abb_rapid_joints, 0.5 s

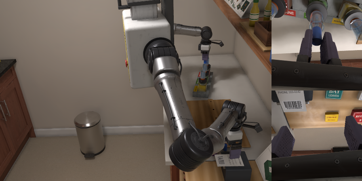R joints -4 72 -26 136 56 -84 51, 280 -350 1066, 0 0 -100, 0 -100 0, 94. L joints 27 71 -38 91 72 -80 -10, 444 539 1068, 0 0 -100, -39 -92 0, 18. Torso joints 643. Base. Camera -105 -1217 1861, 3 87 -49, 99 -8 -8
T_ROB_R: MoveAbsJ [-3.9,71.7,-25.6,136.2,56.0,-84.3,51.4], vmax, fine, tool0;
T_ROB_R: g_MoveTo 94.0;
T_ROB_L: MoveAbsJ [26.6,70.6,-38.4,91.1,72.0,-80.3,-10.1], vmax, fine, tool0;
T_ROB_L: g_MoveTo 18.4;
Set_torso [643.1];
Set_base [0.0,0.0,0.0];

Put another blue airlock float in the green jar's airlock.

T_ROB_L: MoveAbsJ [25.8,69.0,-39.0,89.1,70.7,-78.5,-10.7], vmax, fine, tool0;
T_ROB_L: g_MoveTo 15.6;
